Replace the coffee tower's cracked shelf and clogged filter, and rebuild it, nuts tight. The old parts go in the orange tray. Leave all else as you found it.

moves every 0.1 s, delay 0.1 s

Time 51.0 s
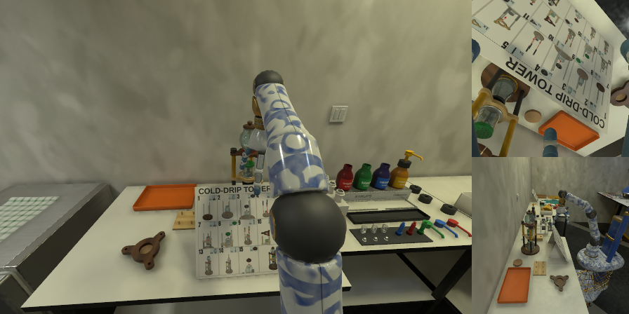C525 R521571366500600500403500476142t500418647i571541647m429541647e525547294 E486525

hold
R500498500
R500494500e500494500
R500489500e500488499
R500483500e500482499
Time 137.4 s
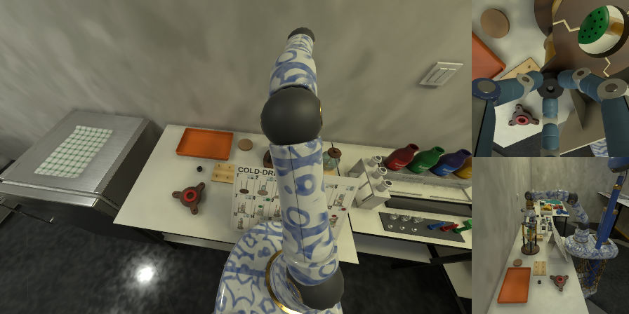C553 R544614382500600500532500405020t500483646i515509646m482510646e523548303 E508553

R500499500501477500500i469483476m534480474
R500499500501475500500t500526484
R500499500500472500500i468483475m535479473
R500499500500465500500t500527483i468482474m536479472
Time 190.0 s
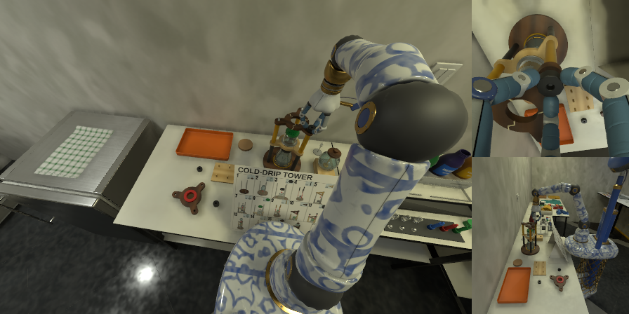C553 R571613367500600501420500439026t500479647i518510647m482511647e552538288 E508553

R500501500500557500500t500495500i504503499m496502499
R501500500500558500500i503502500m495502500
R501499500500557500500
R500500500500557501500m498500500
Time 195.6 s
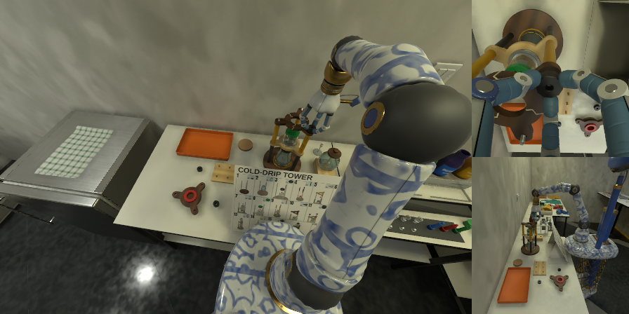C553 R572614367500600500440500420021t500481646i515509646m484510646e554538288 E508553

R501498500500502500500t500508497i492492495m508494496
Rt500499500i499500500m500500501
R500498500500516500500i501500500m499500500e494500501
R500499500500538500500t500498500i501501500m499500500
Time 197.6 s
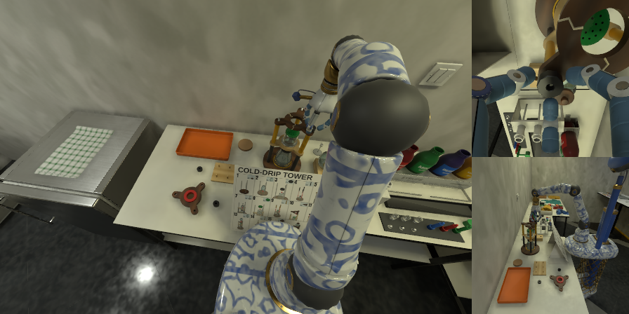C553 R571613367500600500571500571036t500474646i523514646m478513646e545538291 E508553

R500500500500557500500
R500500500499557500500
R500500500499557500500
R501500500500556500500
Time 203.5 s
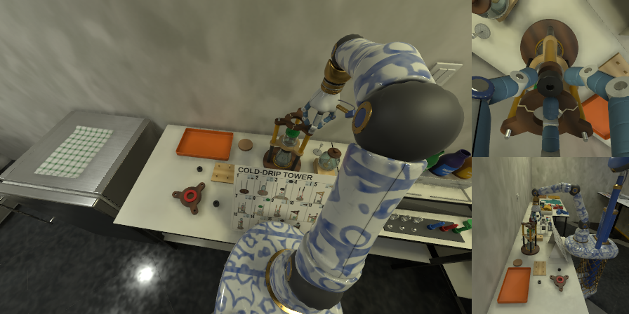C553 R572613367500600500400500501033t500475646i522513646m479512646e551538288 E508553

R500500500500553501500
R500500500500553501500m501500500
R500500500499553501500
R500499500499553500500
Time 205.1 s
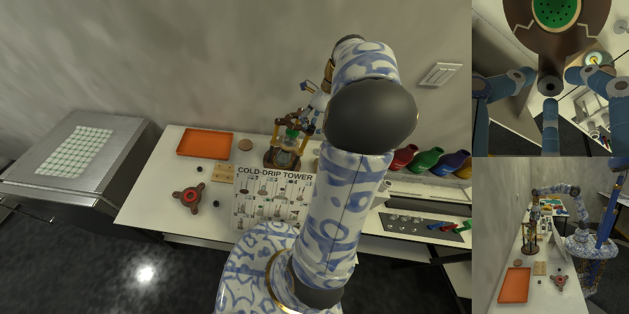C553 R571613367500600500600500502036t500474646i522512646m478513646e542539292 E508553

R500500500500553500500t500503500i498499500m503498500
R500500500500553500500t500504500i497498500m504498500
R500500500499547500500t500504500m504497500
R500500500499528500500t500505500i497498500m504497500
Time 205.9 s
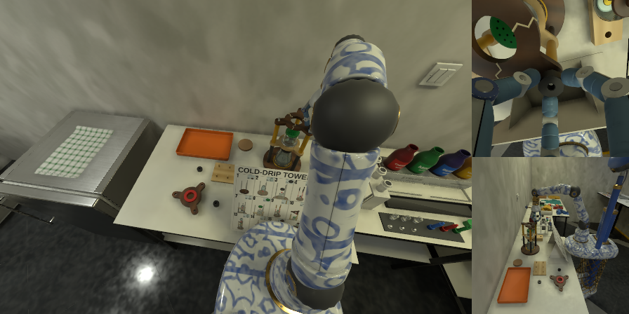C553 R571613367500600500566500425025t500480647i518511647m482509647e539539293 E508553

R501500500500446500500t500514493i483490491m518492490
R500499500501446500500t500517491i480488488m522490487
R500499500501446500500t500516492i482488489
R500499500500447500500
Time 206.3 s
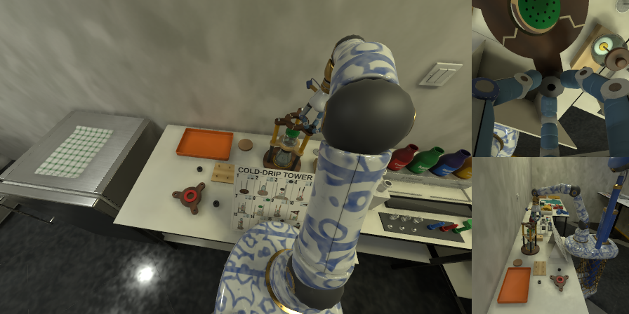C553 R571613367500600500600500493022t500481646i517510645m483508646e542539291 E508553

R500498500500447499500i482487489m521491488
R500498501501446500500
R500498500501446500500
R500498500500447500500
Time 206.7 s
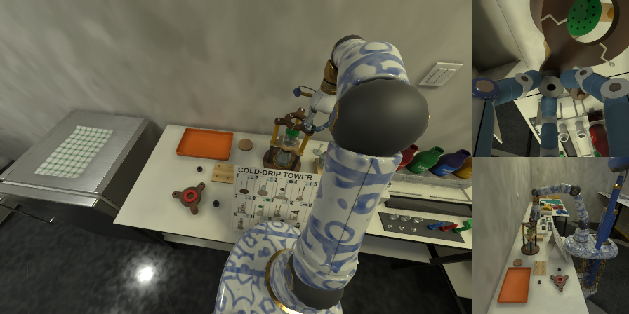C553 R571613367500600500576500565021t500482646i517510645m484508646e545538291 E508553

R500498500500446500500m521492488
R499498500500447500500
R499498500501447500500
R499498500500447500500
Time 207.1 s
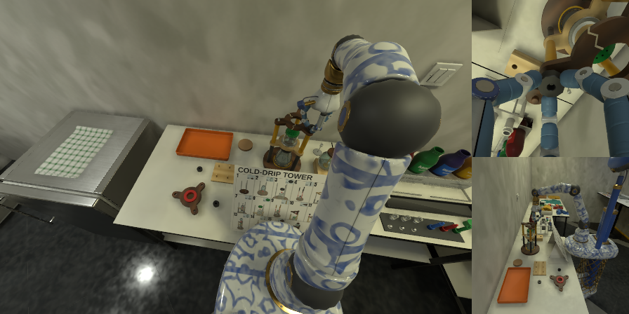C553 R572613367500600500508500600021t500482646i517510645m484508646e547538290 E508553

R499498500500446500500
R499498500500446500500
R499498499501447500500i482487489m522493488
R499498499500447500500
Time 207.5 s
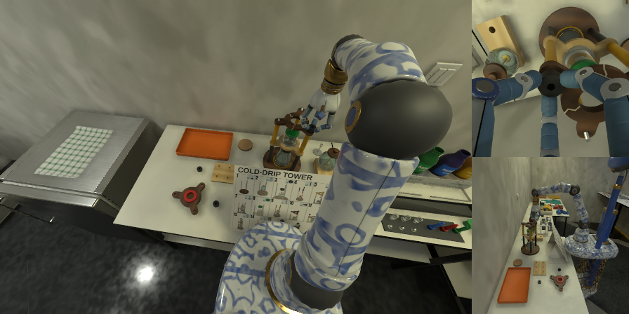C553 R572613367500600500436500577021t500482646i517510645m484508646e549538289 E508553

R499498499500446500500e501500499
R499498499500446500500
R499498499500446500500
R499498498500446500500
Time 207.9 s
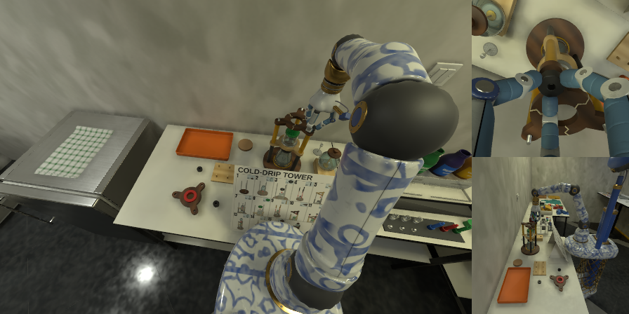C553 R572613367500600500402500519021t500482646i517510645m484509646e551538289 E508553

R499498498500446499500
R500498498500447500500
R500498498500453500500
R500498499500473500500
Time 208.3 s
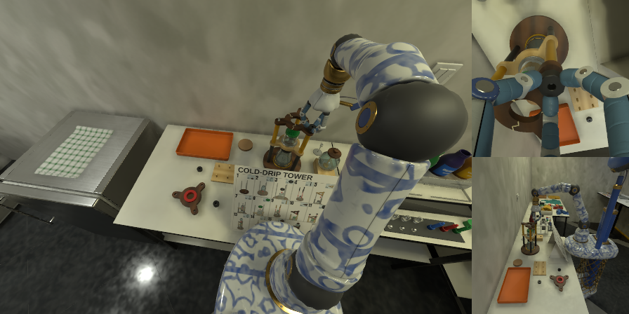C553 R571613367500600500423500436021t500482646i518509646m485509645e553538288 E508553

R500498499500490500500
hold
Ri479488488m519491489
hold
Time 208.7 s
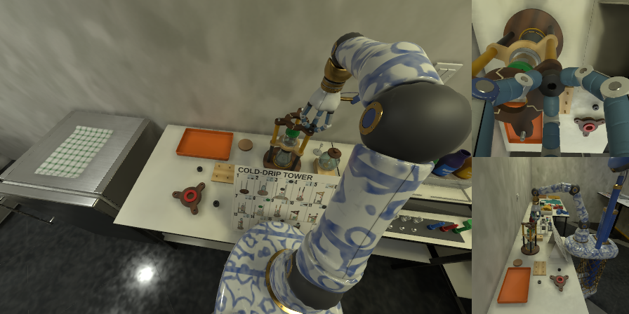C553 R571612367500600500441500419021t500482646i519509646m486509645e554538288 E508553

hold
R501494499
R500487498
R497480497500501500500
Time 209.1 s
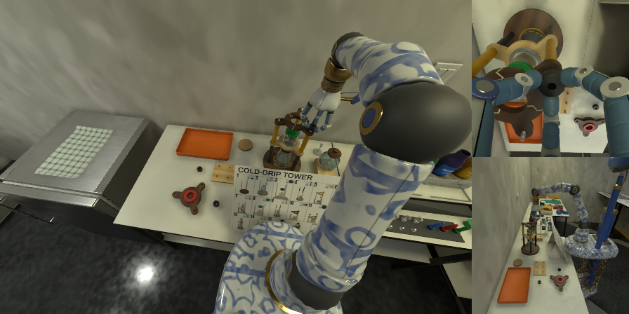C553 R571611367500600500441500419021t500482646i518509646m485509645e554538288 E508553

R492477495
R482478489500502500500
R473481482500502500500
R464487476500502500500
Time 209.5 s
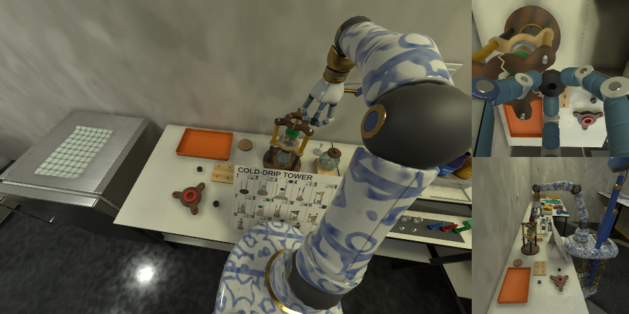C553 R568603365500600500439500420021t500482646i519509646m486509645e552536284 E508553

R458493473500502500500i479489488
R455499471499503500500
R455502470499503500500
R456506470
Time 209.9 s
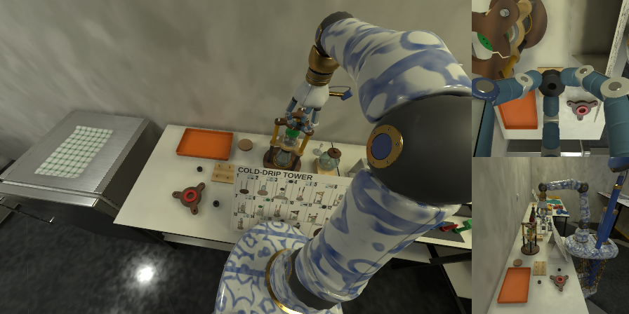C553 R553599356500600501437501422021t500482646i518509646m486509645e545532272 E508553

R455508471500502501500
R456510471499503501500
R457512472499503501500
R456515472499502500500i479489488m518491490
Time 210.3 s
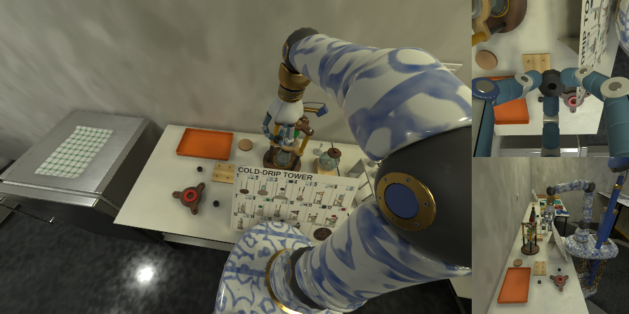C553 R532602342500600501434501425021t500482646i518509646m486509645e541530260 E508553

R457517472500502500500
R458518473500503501500
R459519473
R460521473499502501500t501515493i478489487
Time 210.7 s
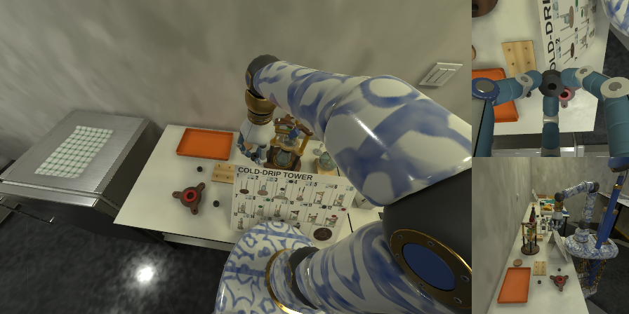C553 R514609330500600501431501428021t500482646i518509646m485509645e539530253 E508553

R460524474499503500500
R461527475500503500500
R462529476500502501500
R464532477500502501500
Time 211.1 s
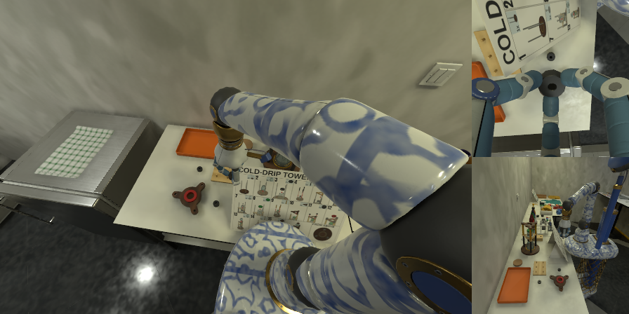C553 R496620319501600500428501430021t500482646i518510646m485509645e538530254 E508553

R467535479500503501500
R470539482
R474543484500502501500
R481547489500502501500
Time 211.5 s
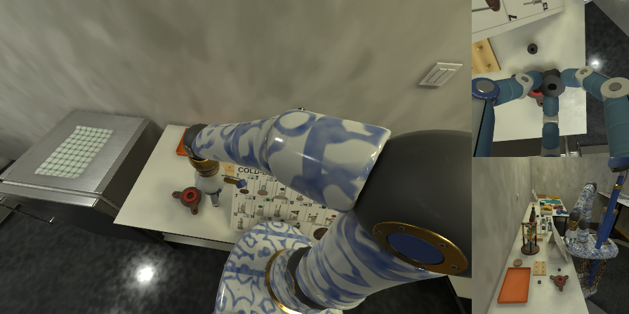C553 R482634309501600500426501433021t500482646i518510646m485509646e535530263 E508553

R488549493500503501500
R494551497500503501500
R498553500500502501500
R499554502500502501500
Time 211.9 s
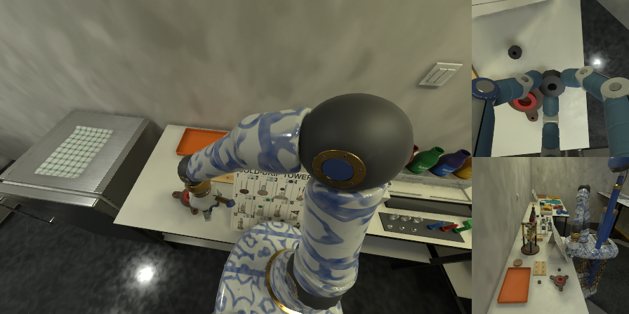C553 R476655305501600500423501436021t500482646i518510646m485509646e528535280 E508553

R500553501500503501500
R500549501
R501542501501502500500
R501530501
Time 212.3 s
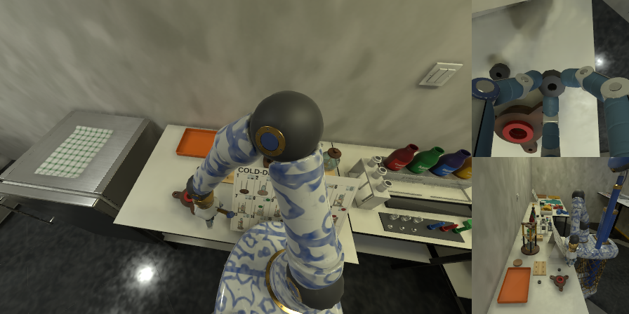C553 R476677305500600499421500438021t500482646i518510646m485509646e516544294 E508553

R500518501
R501508501
hold
hold
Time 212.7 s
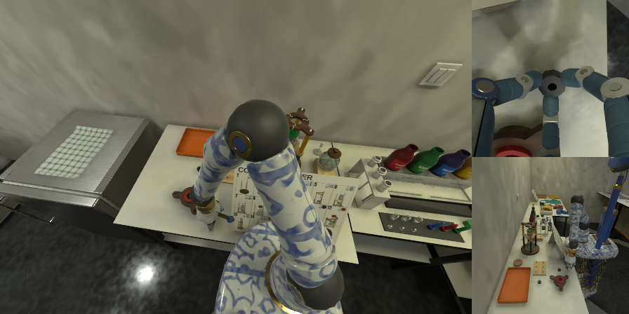C553 R476687306500600500421500439021t500482646i518510646m485509646e509550297 E508553

hold
R500500500t501514493
R500501500
R500502500
R500504500
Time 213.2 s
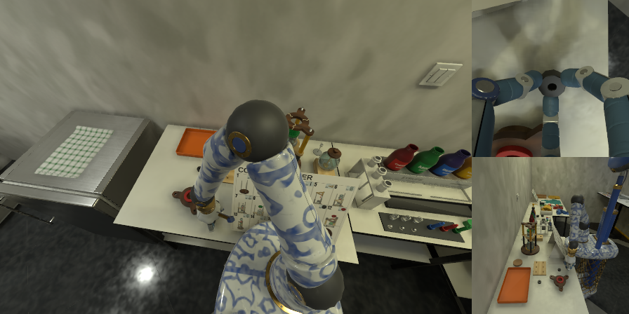C553 R476687306500600500421500439021t500482646i518510646m485509646e509550297 E508553

R500505499500501501500
R500505499
R500504500500500500500
R500503500
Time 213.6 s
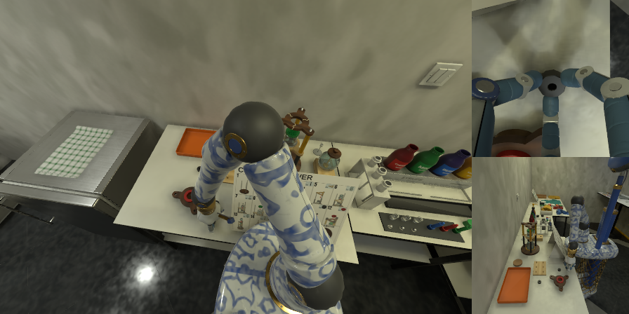C553 R476689305500600500420500440021t500482646i518510646m485509646e508551297 E508553

R500502500
hold
R500500500
hold
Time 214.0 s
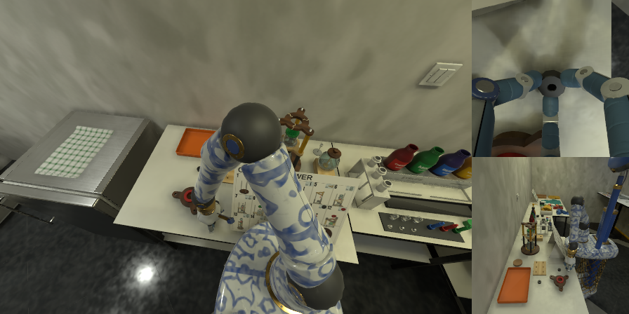C553 R476690305500600500420500439021t500482646i518510645m485509646e507551297 E508553

hold
Rt501514493
hold
Rt501514493m518492490
Rt501508497i487493494m511495495
R500499500500499500500t500501500i499499500m501499500
Rt500499500i501500500m499500500
Rt500499500i501501500m499501500
Rt500498499i501501499m499501499
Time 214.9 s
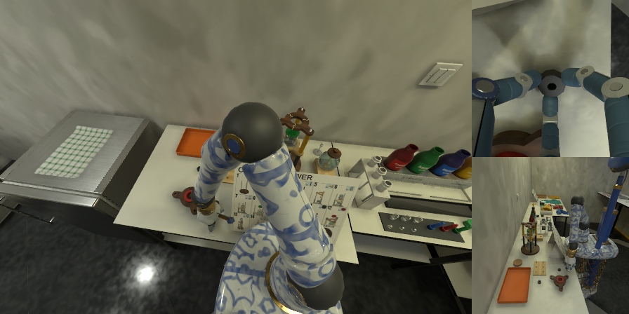C553 R476689305500600500421500439025t500480646i519511646m483509646e507551297 E508553

Rt500498499i502501499m498501499
Rt500494500i504503500m495503500
Ri504503501m495503501
Ri502502501
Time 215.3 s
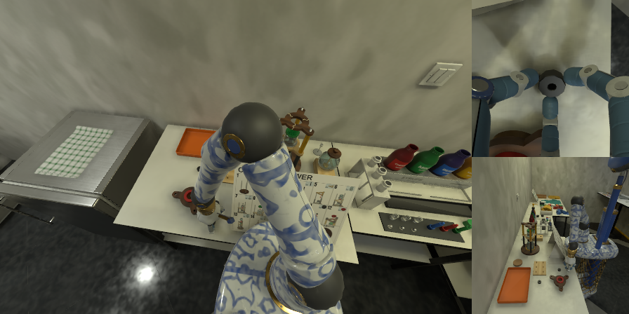C553 R476689305500600500421500439032t500476646i522512645m480511646e507551297 E508553

R500500501i501500501
Rm499501500
Rm499501500
Rt500499500
hold
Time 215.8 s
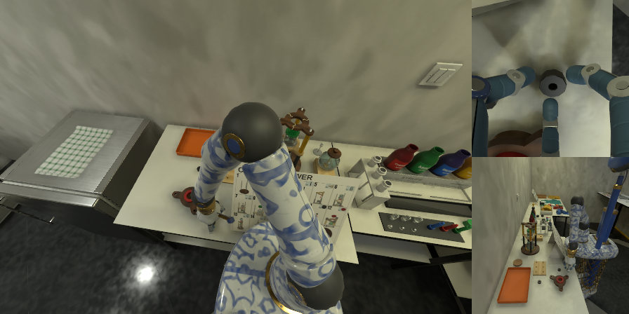C553 R476689306500600500421500439037t500474646i524513647m477513646e507551298 E508553

R501499500
R501495500
R500489500
R500480499
R501471499t500497500i502502500m497501500
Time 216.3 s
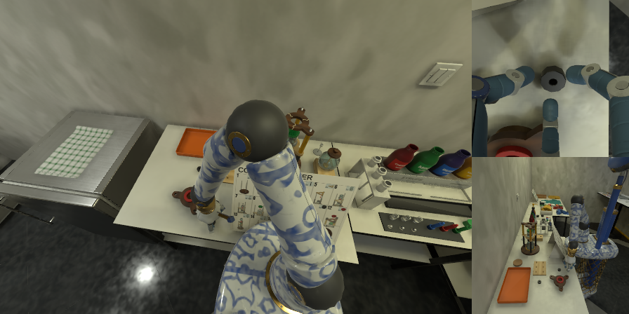C553 R476687306500600500421500439038t500473646i524513647m477514646e509550297 E508553

R501460499t500492500i507505500m493504500
R501452500t500487500i512507500m488507500
R501448500t500483500i515509500m485509500
R501447499t500482500i516509500m484509500
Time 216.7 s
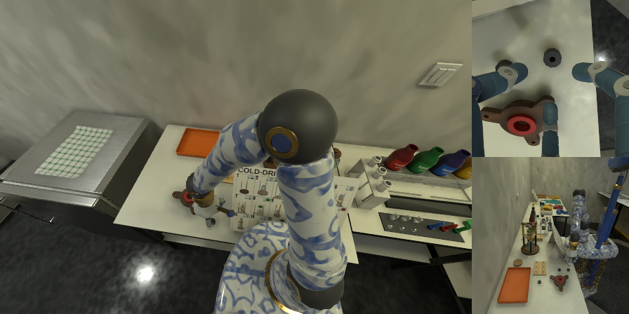C553 R476668306500600500421500439057t500463646i531518647m469518647e521541290 E508553

R501448499t500482500i517509500m483510500
R502450500t500483500i515509500m485509500
R509452502499501499500t500489500m489506500
R518454504499503499500
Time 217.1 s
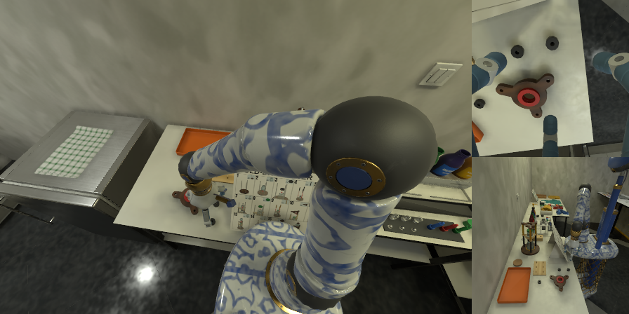C553 R477647306500600500421500439100t500441646i550529647m450529647e531533275 E508553

R527457506500505500500
R534461509500506500500
R539465513499507500500
R541469517499508500500
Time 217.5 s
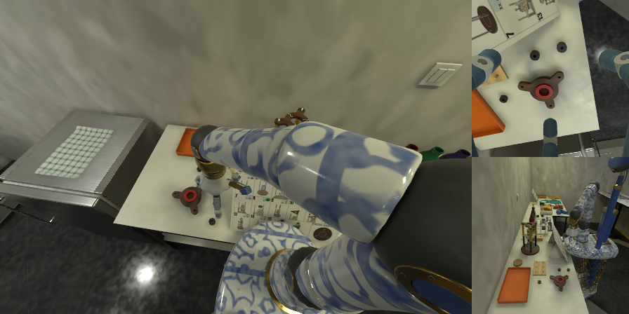C553 R487631308499600501417500444107t500438646i553531647m446531647e537530255 E508553

R543472520500508499500i501500500
R544475522500507499500
R544478524500507499500
R544479527500508499500
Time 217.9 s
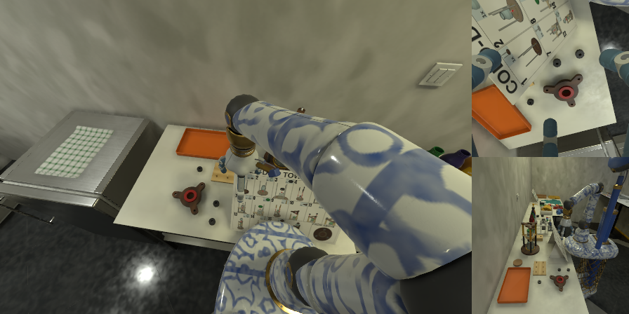C553 R507618317499600500411499454108t500438646i553531647m446531647e538530245 E508553

R543481529500508499500
R543484532500508499500
R542486534500508499500
R540487535500508499500
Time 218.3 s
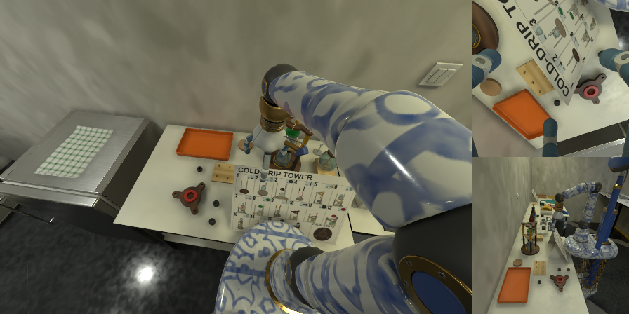C553 R525610329499600500407499464108t500438646i554531647m446531647e539530249 E508553

R539488537500507499500
R537490539500507500500
R535492541501508500500
R533494543501508499500
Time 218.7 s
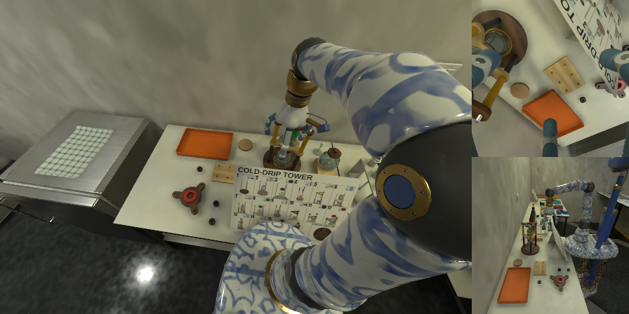C553 R541606345499600499403499475108t500438646i554531647m446531647e542530262 E508553

R531495544501507499500
R529497546501507500500
R527500547501508500500
R524503547501507500500
